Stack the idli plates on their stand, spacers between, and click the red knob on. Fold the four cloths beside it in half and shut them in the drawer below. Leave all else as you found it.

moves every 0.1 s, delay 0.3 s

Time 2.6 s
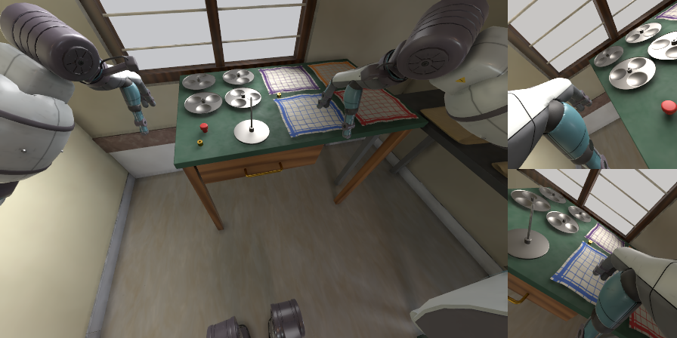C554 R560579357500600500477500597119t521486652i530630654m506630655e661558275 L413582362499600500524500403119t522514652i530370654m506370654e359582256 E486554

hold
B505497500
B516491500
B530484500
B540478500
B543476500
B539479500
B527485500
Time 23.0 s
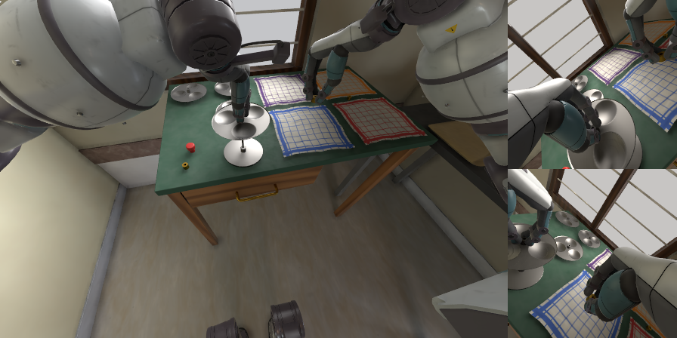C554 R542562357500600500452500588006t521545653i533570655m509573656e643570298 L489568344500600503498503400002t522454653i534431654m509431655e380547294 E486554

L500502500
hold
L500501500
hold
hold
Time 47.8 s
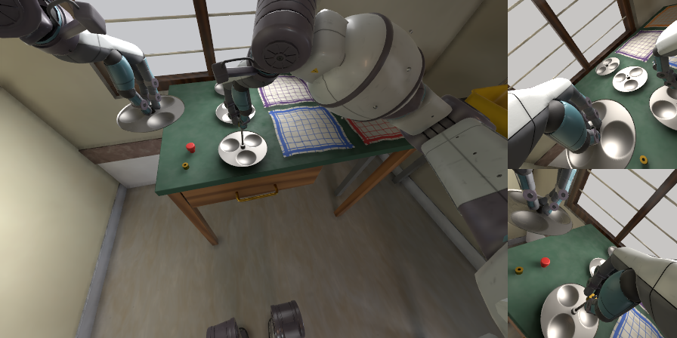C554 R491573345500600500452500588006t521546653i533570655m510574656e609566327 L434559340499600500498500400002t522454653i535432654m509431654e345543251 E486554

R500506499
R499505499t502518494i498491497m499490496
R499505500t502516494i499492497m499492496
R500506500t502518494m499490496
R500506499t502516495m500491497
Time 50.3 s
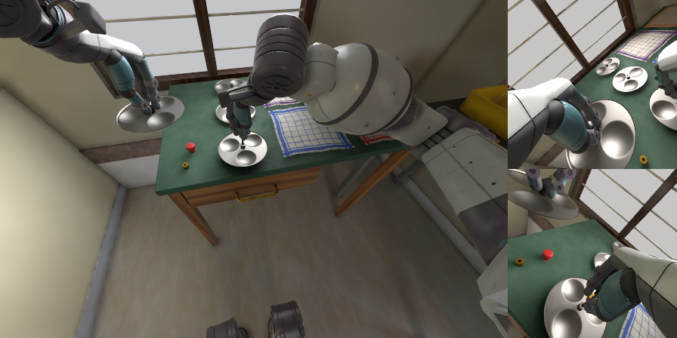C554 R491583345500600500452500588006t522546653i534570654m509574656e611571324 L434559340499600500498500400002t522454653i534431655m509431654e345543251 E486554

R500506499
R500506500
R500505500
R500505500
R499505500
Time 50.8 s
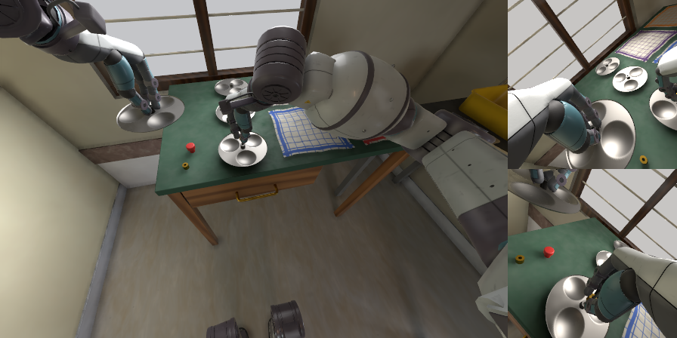C554 R491587345500600500452500588006t522546653i534570654m509573655e612572323 L434559340499600500498500400002t522454653i534431655m509431654e345543251 E486554

R499506499
R500505499
R500504500
R500503500
R500502499
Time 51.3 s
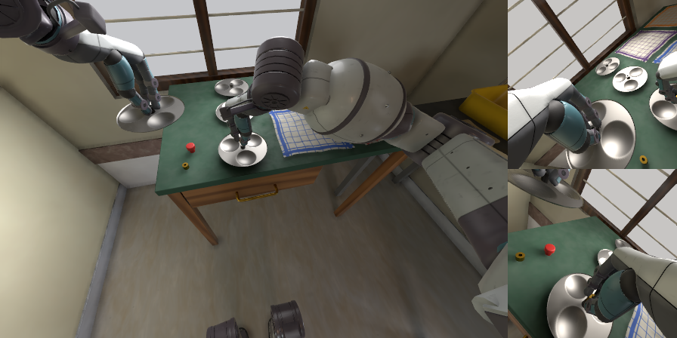C554 R491590345500600500452500588006t522546653i534570654m509573655e612574322 L434559340499600500498500400002t522454653i534431655m509431654e345543251 E486554

R500502499
R500502500
R500503500t502518494i498491497m500490496
Rt502516495i498492497m500491496
R500502500
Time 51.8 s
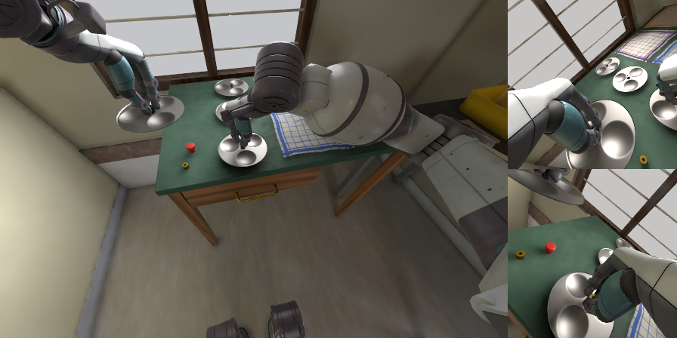C554 R491591345500600500452500588006t522546653i534570654m509573655e613574322 L434559340499600500498500400002t522454653i534431655m509431654e345543251 E486554

R500502500
R500503499m499492497
Rt502519494m499491497
R500500500t502521493i498491497m499490496
Rt503522492i498490496m500489495 Lm500507497
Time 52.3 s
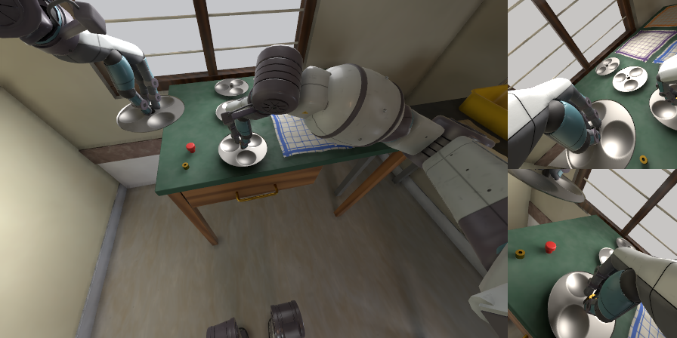C554 R491592346500600500452500588006t522545653i533570654m509573655e613575322 L434559340499600500498500400002t522454653i534431655m509431654e345543252 E486554

hold
Rt502522492i498489496
hold
hold
Rt502520493i498491497m499490496
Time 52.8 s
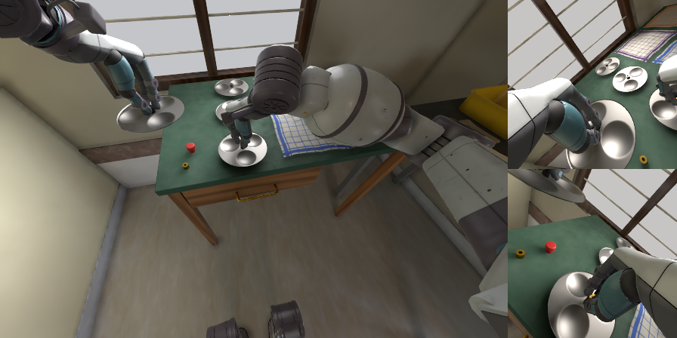C554 R491592345500600500452500588005t522546653i533570654m510573655e613575322 L434559340499600500498500400002t522454653i534431655m509431654e345543252 E486554

Rt501509497i499496498m500495498
Rt500499500i500500499m501500500
Ri500501500m500501500
hold
Rt500500499i500501501m500501500
Rt500499500i500502500m500502500
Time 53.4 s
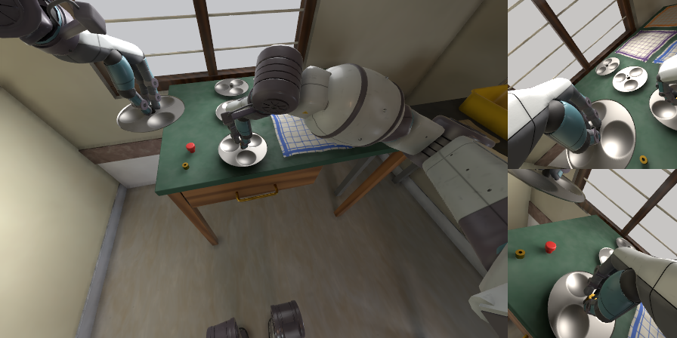C554 R491592345500600500452500588008t522543653i534571654m510574655e613575322 L434559340499600500498500400002t522454653i534431655m509431654e345543252 E486554

Rt500495500i500506500m500505500
Rt500490500i500511499m499509499
Ri500510500
Ri500505500m500503499
hold
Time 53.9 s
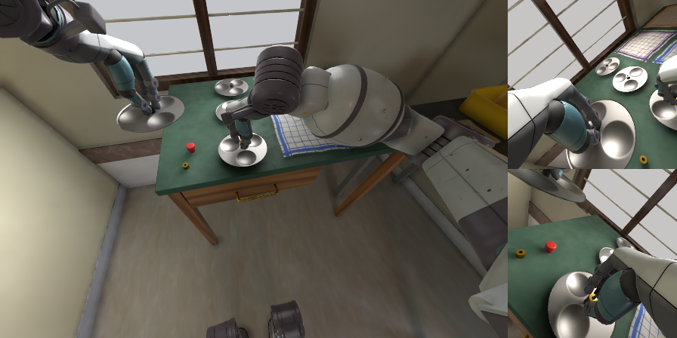C554 R491592345500600500452500588017t522540653i534576655m510579655e613575321 L434559340499600500498500400002t522454653i534431655m509431654e345543251 E486554

Rm500499500
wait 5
R500493500
R500485500
R500474500
R500465500
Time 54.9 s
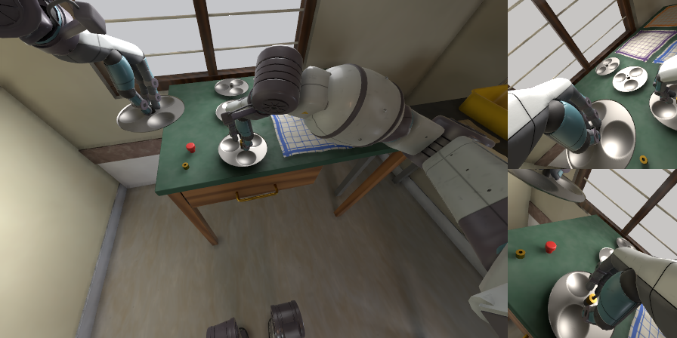C554 R491592345500600500452500588030t522533653i534583654m509583654e613575322 L434559340499600500498500400002t522454653i534431655m509431654e345543251 E486554

R500458500
R500456500
R502454501
R505457503
R513470509500505500500e508471503
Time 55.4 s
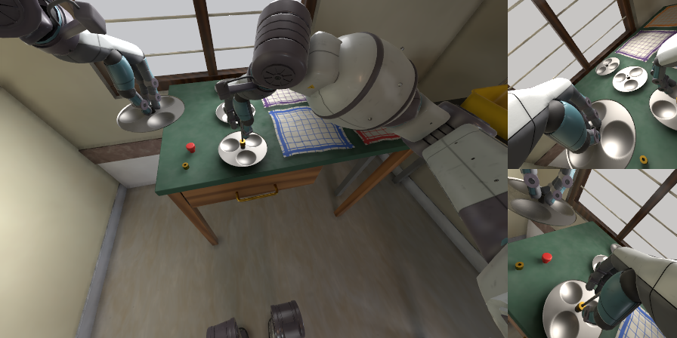C554 R491577345500600500452500588030t522533653i534583654m509583654e610567326 L434559340499600500498500400002t522454653i534431655m509431654e345543252 E486554

R523486516500509500500e522474494
R532498521500512500500
R537505524500513500500
R538509525500514500500
R537509525500514500500
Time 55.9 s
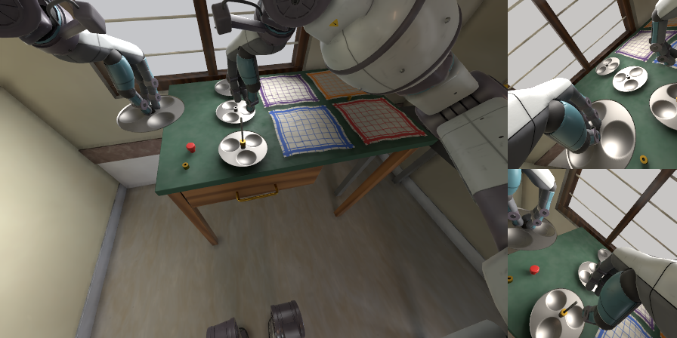C554 R496559349500600500458500591030t522533653i534583654m509583654e612553329 L434559340499600500498500400002t522454653i534431655m509431654e345543252 E486554

R537509525500514499500
R537509525500514499500
R537509525500514499500
R537509525500513500500
R537508525501513500500
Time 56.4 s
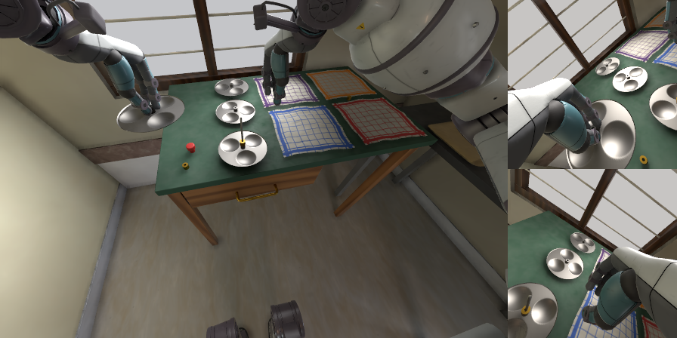C554 R516563362499600499482500598030t522533653i534583654m509583654e626553320 L434559340499600500498500400002t522454653i534431655m509431654e345543251 E486554

R537508525501514499500
R537509525500514499500
R537509525500514499500
R537509525501514500500
R537509525501513500500
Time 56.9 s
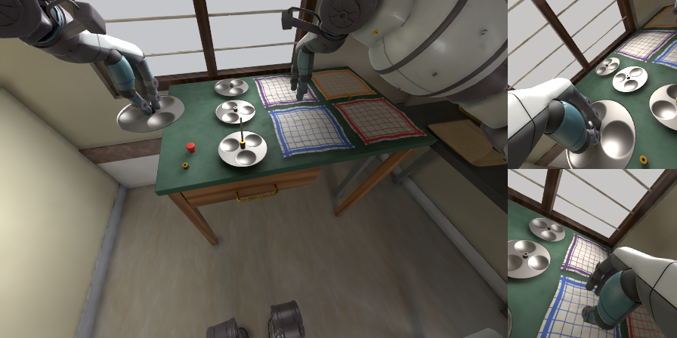C554 R536567376499600499508501600030t522533653i534583654m509583654e636553311 L434559340499600500498500400002t522454653i534431655m509431654e345543252 E486554

R537509524500513499500
R537508524500514499500
R536508525501514499500
R536508525501514499500
R537509525501513500500
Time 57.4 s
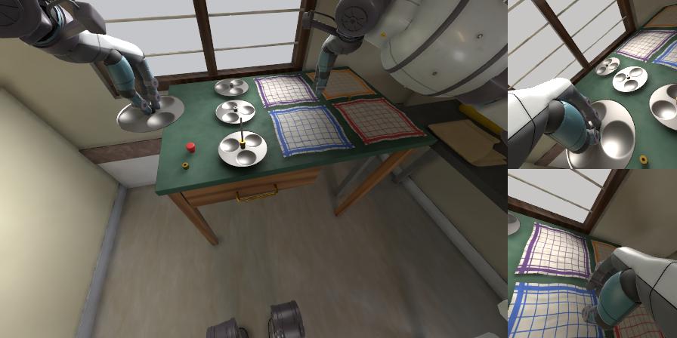C554 R557572389499600499532501595030t522533653i534583654m509583654e642552306 L434559340499600500498500400002t522454653i534431655m509431654e345543252 E486554

R537509525501513500500
R535509523500514499500 Lt502482493
R532509522500515499500
R530513523501512499500
R531518524501508499500
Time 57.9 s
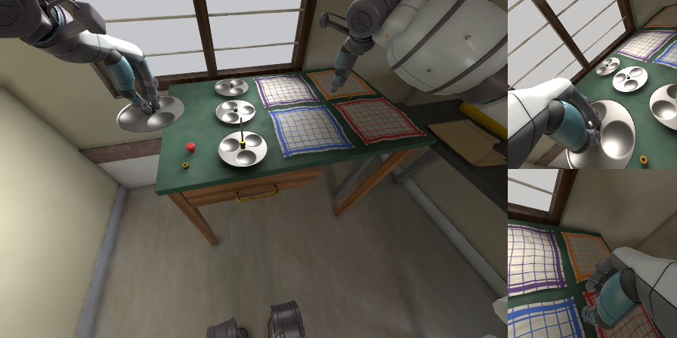C554 R577577403499600499555501583030t522533653i534583654m509583654e643553304 L434559340499600500498500400002t522454653i534431655m509431654e345543251 E486554

R530523525501507500500
R528525524501507500500
R523524521501507499500
R519520518501506499500
R514514513501504500500
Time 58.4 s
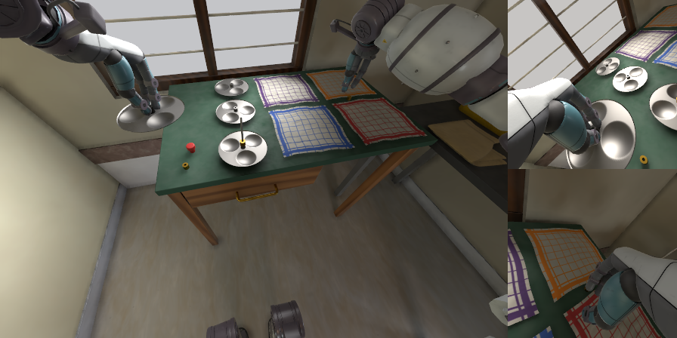C554 R594585415499600499571501570030t522533653i534583654m509583654e642555305 L434559340499600500498500400002t522454652i534431655m509431654e345543252 E486554

R510509508500503500500
R504504504
hold
hold
R500500500
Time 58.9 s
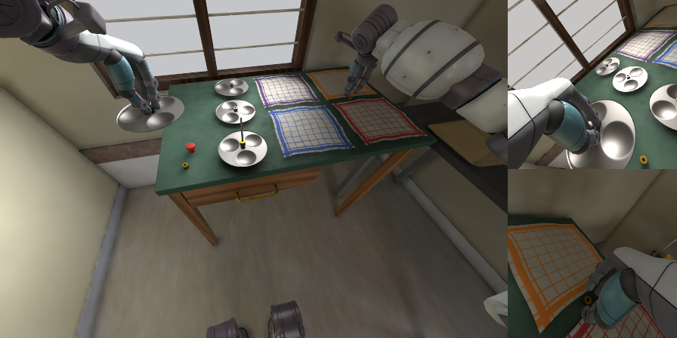C554 R604595424499600499578501563030t522533653i534583654m509583654e639557307 L434559340499600500498500400002t522454652i534431655m509431654e345543251 E486554

Rt500501500i500499500m500499500
R500501500t500503500
R500502500t500501500
R500504500t500503500i500499500m500498500
R500505500t499499500m500499500
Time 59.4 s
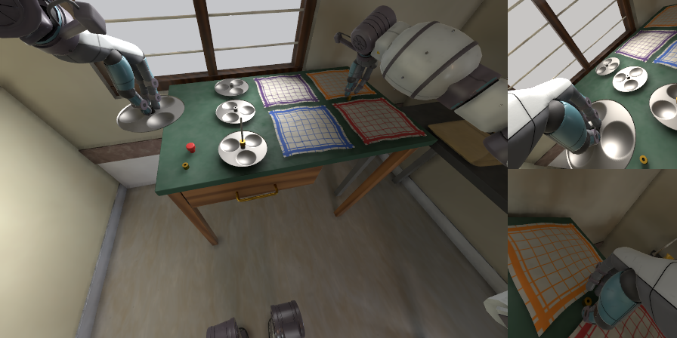C554 R604595424500600499578501563029t522533653i534582654m509583654e639557307 L434559340499600500498500400002t522454652i534431655m509431654e345543252 E486554

R500505500
R501505500m500501500
R501505499i500501500
R500505499
R500504500
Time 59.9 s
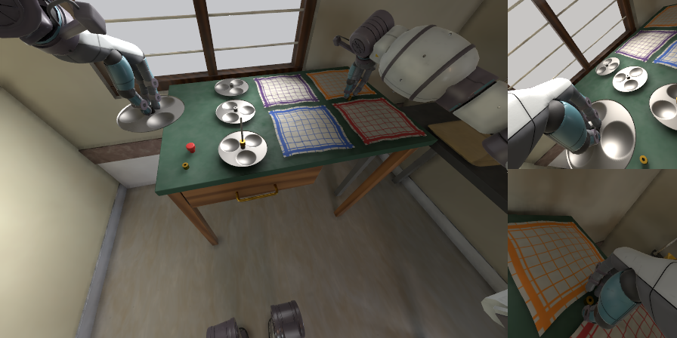C554 R604597424500600499578501563027t521534653i534581654m509581654e639558307 L434559340499600500498500400002t522454652i534431655m509431654e345543251 E486554

R500503500
R500502500
R500502500
R500502500
R500502500
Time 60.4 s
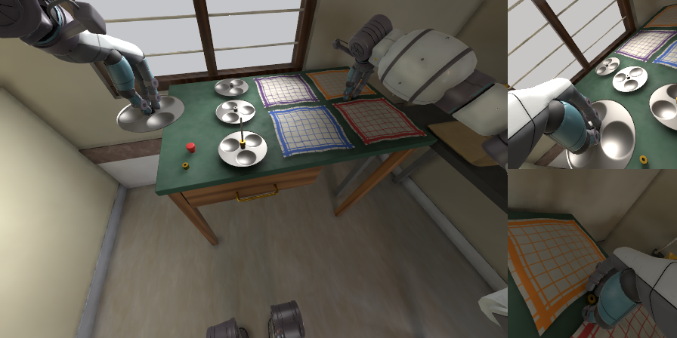C554 R605599424500600499578501563028t521534653i534582654m509582654e639559307 L434559340499600500498500400002t522454652i534431655m509431654e345543251 E486554

R500502500
hold
R500501500
R500501500 Lt504482494i496514494
hold
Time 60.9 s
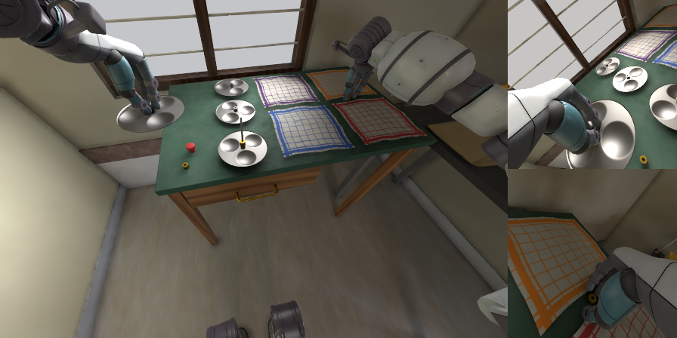C554 R605600424500600499578501563028t521534653i534582654m509582654e639559307 L434559340499600500498500400002t522454652i534431655m509431654e345543251 E486554

R500501500
hold
hold
hold
Rt500504500i500496500m500496500
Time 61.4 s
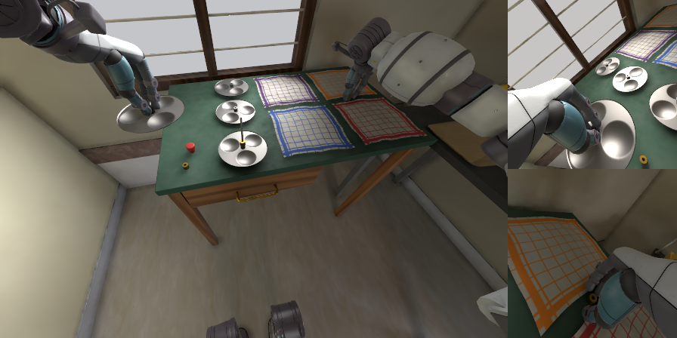C554 R605601424500600499578501563028t521534653i534582654m509582654e639559307 L434559340499600500498500400003t522455653i533431655m509432654e345543251 E486554

Rt500505500m500495500
Ri500496500m500495500
Rt500504500i500495500m500495500
Rt500504500m500495500
Rt500504500i500495500m500495500
Rt500504500i500495500m500495500
Rt500499500i500495500m500500499
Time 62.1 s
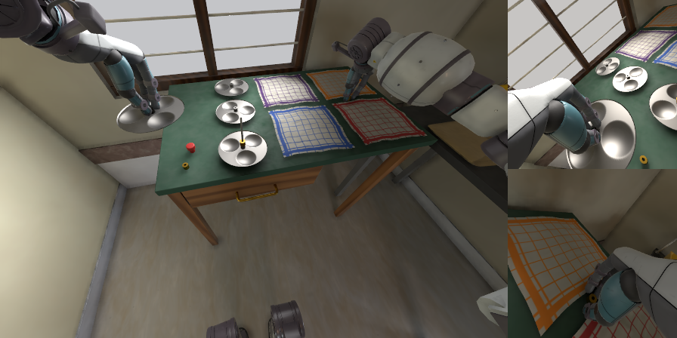C554 R605601424500600499578501563017t521539653i534577655m509576654e639559307 L434559340499600500498500400003t522455653i533431655m509432654e345543251 E486554

Ri500495500
Ri500494500m500501500
Rt500503499i499499499m500499500 Lt502481493m499506497
Rt501511498i498496498m500495499
Rt501514496i498495497m499493497
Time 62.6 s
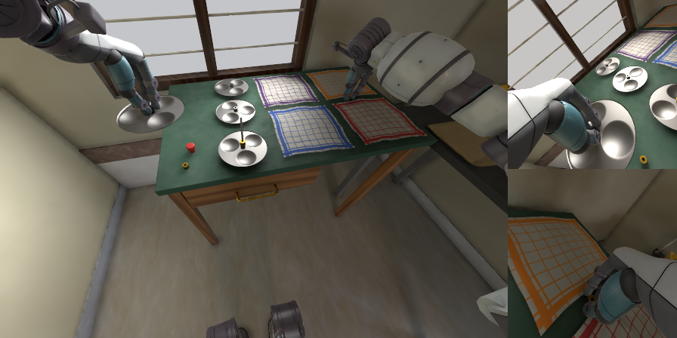C554 R605601424500600499578501563011t521540653i534570655m509573654e639559307 L434559340499600500498500400003t522455653i533431655m509432654e345543252 E486554

Rt501515496i499494498m499493497
Rt501515496
Ri499494498
Rm500493497
Ri498493497m500492497
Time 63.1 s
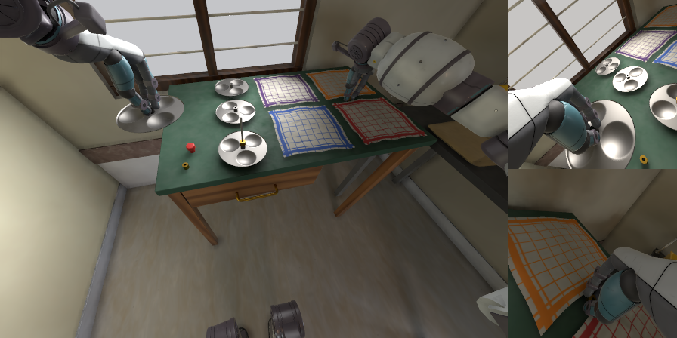C554 R605601424500600499578501563007t522543653i533568654m509572654e639559307 L434559340499600500498500400002t521455653i533432654m508432654e345543251 E486554

hold
hold
hold
R500494500 L503500500
R500487500 L506499500
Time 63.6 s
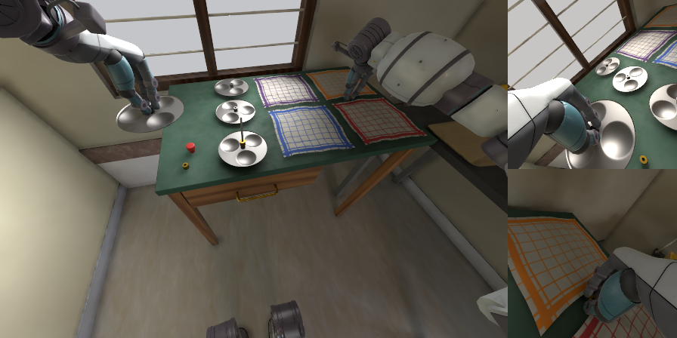C554 R605601424500600499578501563006t522544653i533568654m509572654e639559307 L434559340499600500498500400002t521455653i533432654m508432654e345543251 E486554

R500477499t501515495i499493498 L511499500
R499470498 L514500501
R495465495 L517500501501500500500
R491467491500498500500 L518500501
R489475488500492499500 L518500501
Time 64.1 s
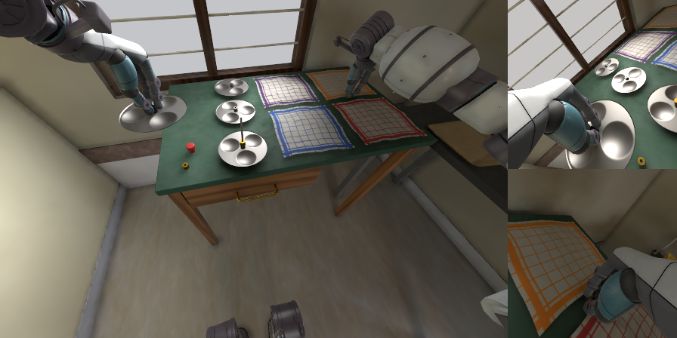C554 R605596424500600499578501563006t522544653i533568654m509572655e639558307 L437559340499600500498500400002t521455653i533432654m508432654e346543254 E486554

R489483486500487499500 L519500501
R486487483500484500500t501516495i498492497m499491496 L519499501
R483488480500483501500t501518494i498491497m499490496 L519499501501500500500
R481488478500484501500t502519493i498490496m499489495 L519499501e510496515
R480487478500484501500t502520493 L519499500
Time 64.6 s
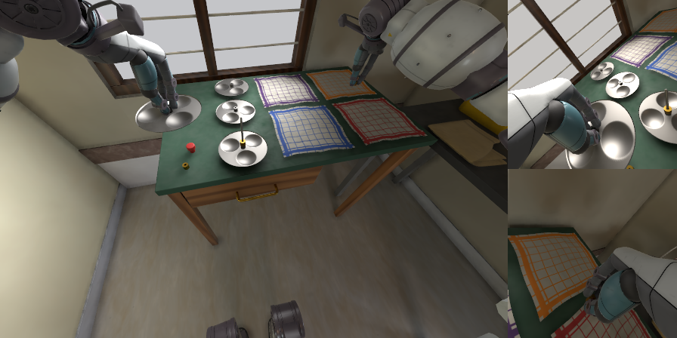C554 R600581419501600500571499570006t522544653i534568654m509573655e642553306 L446560341500600501498501400002t521455653i533432654m508432654e351544262 E486554

R481488478500484500500 L518499501
R481489477499483500500 L519501501501500500500
R480489477499483501500 L519500501
R479489477500484501500 L519499501
R478489476500484501500 L518499501
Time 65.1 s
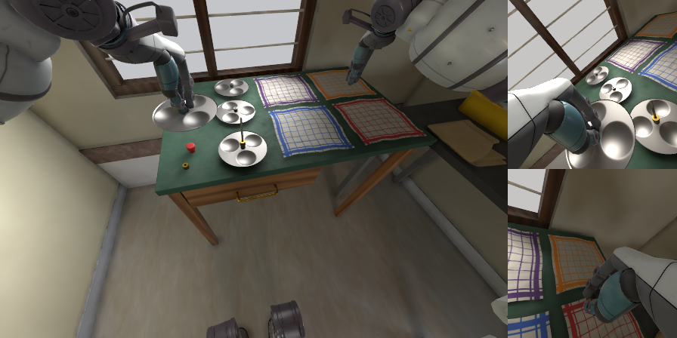C554 R590575408501600501547499589003t523545653i534566654m508573655e649550298 L456560342500600502498502400002t521455653i533432654m508432654e356543271 E486554

R476490474499484501500 L518500501
R475492473499484501500 L519500501501500500500
R474494472500485501500 L519500501e514495515
R473495472500485501500 L519500501
R473495472499485500500t500518494m500488495 L518499501501500500500
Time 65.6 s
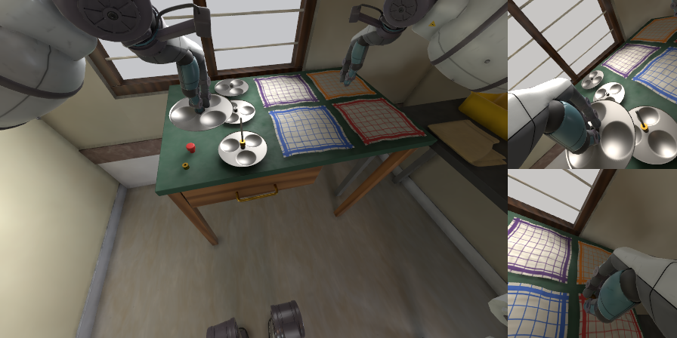C554 R578569395501600501518499598003t523545653i534566654m508573655e654546292 L466560343500600503498503400002t521455653i533432654m508432654e363543279 E486554

R472496472499485500500 L518499501
R472496472499486501500e504495496 L518500501
R473496471499486501500 L519500501501500500500
R473495472499485501500 L519500501
R473495472499485501500 L519500501
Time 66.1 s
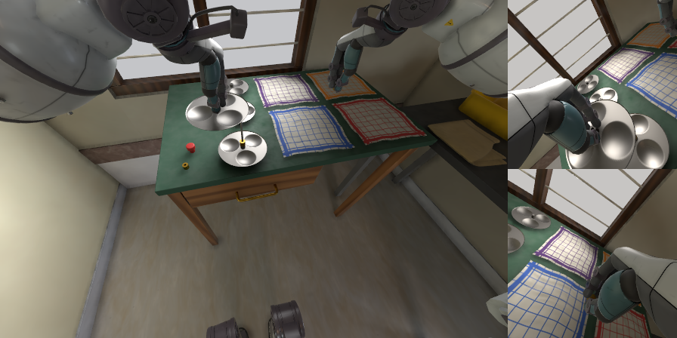C554 R564566380501600501489499599004t523545653i534565654m509573655e656545289 L476560343499600504498504400002t521455653i533432654m508432654e370542286 E486554

R473496473499486501500 L518501501
R476497475499488500500 L515503501
R480497479500489500500 L512505501e510498507
R485497485500492501500 L506505501
R490498490499495501500 L502504500
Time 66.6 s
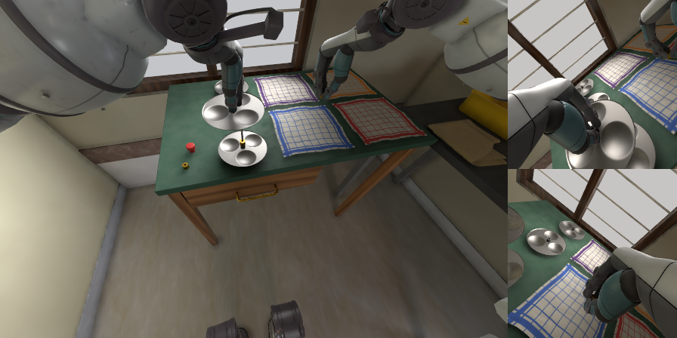C554 R549564365501600501464499593004t523545653i534565654m509573655e656544289 L486560344499600505498505400002t521455653i533432654m508432654e378542294 E486554

R495499495 L500503499
L500501500
hold
hold
hold
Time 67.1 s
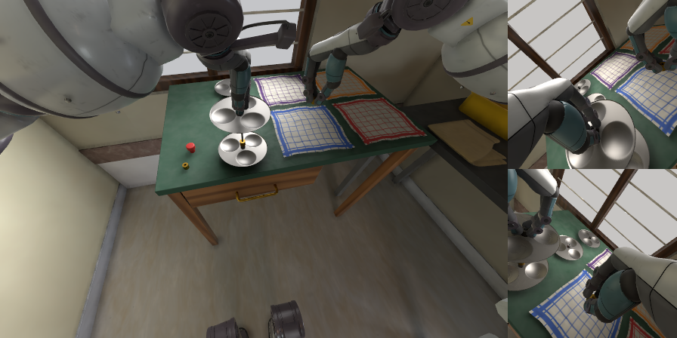C554 R542563357500600501452500588004t523545653i534565654m509573655e655544291 L489562344499600505498505400002t521455653i533432654m508432654e381542295 E486554

L500502500499500500500
L500505501498500500500
L500506501
L500505500
L500504499
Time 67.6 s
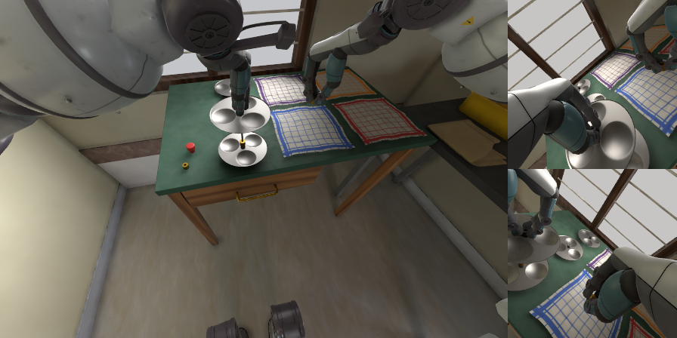C554 R542563357500600500452500588004t523545653i534565654m509573655e655544291 L489563345499600504498504400002t521455653i533432654m508432654e381543295 E486554

L500504500
L500504500
L500503500
L500502500
L500503500
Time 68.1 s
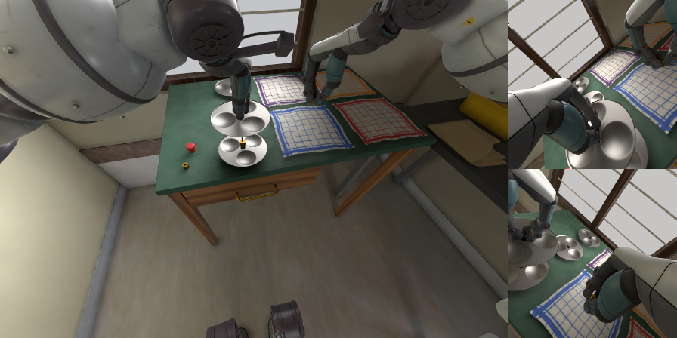C554 R542563357500600500452500588004t523545653i534565654m509573655e655544291 L489566345499600503498503400002t521455653i533432654m508432654e381544295 E486554

L500503500
L500503500
L500503500
L500504499
L500505499
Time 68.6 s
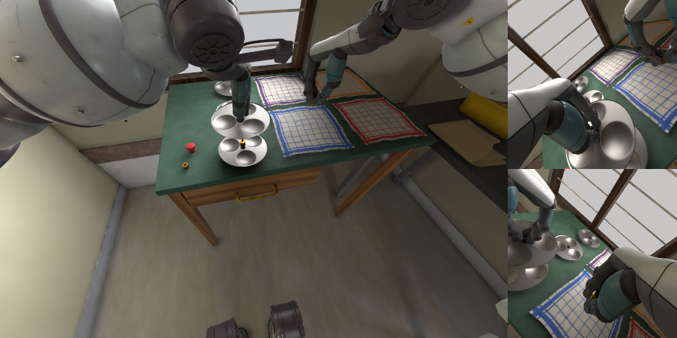C554 R542563357500600500452500588004t523545653i534565654m509573655e655544291 L489568345499600503498503400002t521455653i533432654m508432654e380546295 E486554

L500505500
L500505500
Rt499518494m499487494 L500505500
L500505500
L500505500
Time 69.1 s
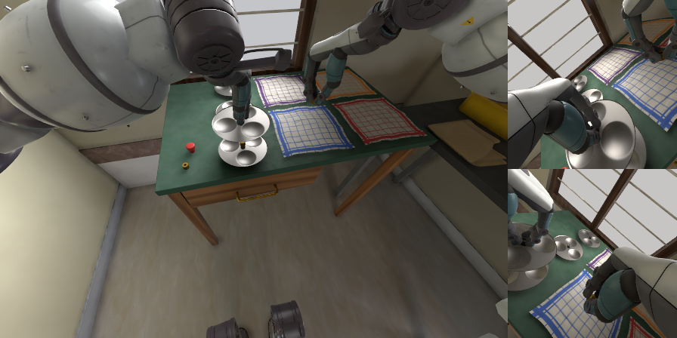C554 R542563357500600500452500588004t523545653i534565654m509573655e655544291 L489570345499600503498503400002t521455653i533432654m508432654e380547295 E486554

L500506500
L500506500
L500505500
L499505500
L499506500e499499499
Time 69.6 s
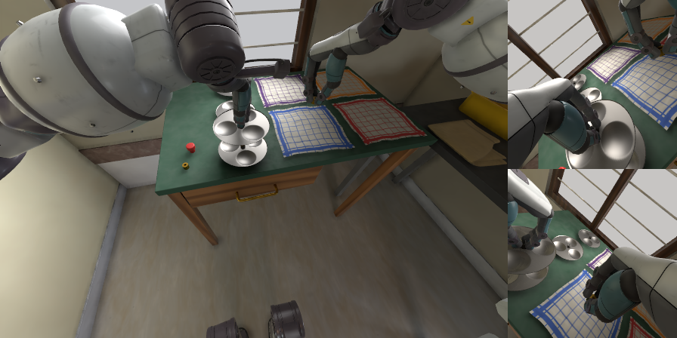C554 R542563357500600500452500588003t522545653i534565654m508573655e655544291 L489573345499600503498503400002t521455653i533432654m508432654e380549294 E486554

L500506500
L500505500
L500505500
L500505500t502482494i498513495
L500505500
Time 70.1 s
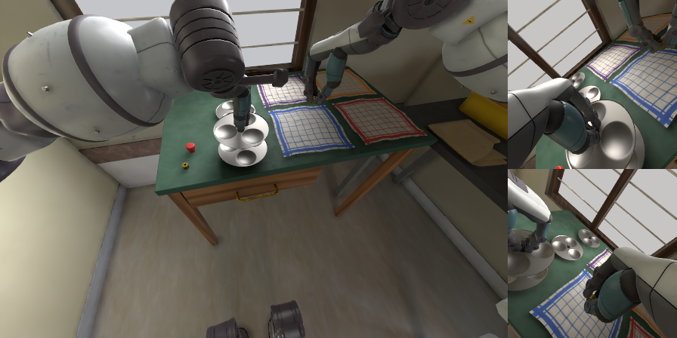C554 R542562357500600500452500588003t522545653i534565654m508573655e655544291 L489576345499600503498503400002t521455653i533432654m508432654e379550293 E486554

L500505500
L500505500
L500505500
L500506500
L500506500
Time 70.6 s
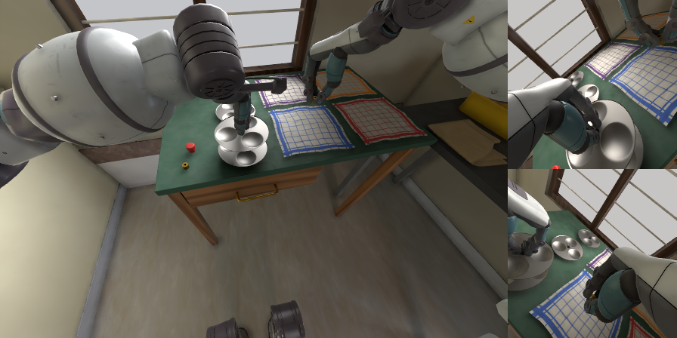C554 R542562357500600500452500588003t522545653i534565654m508573655e655544291 L489579345499600503498503400002t520454652i534433654m508431654e379552293 E486554

L500505500
L500505500t504482494
L500505500
L500505500
Rm500486493 L500505500
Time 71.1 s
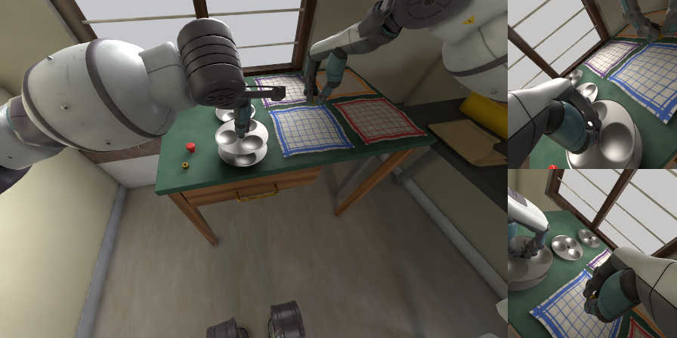C554 R542562357500600500452500588003t522545653i534565654m508573655e655544291 L489582345499600503498503400002t520454652i534433654m508431654e379554292 E486554

L500505500
hold
Ri497493497m499488493
hold
hold
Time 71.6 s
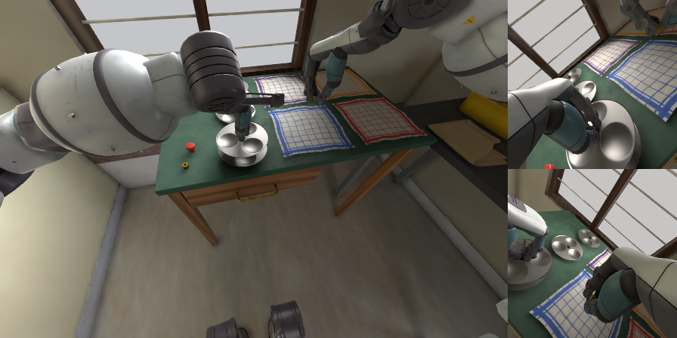C554 R542562357500600500452500588004t522545653i534565654m509573655e655544291 L489585345499600503498503400002t521454653i534433654m508431654e379556292 E486554

hold
L500501500
hold
L500502500
L500502500
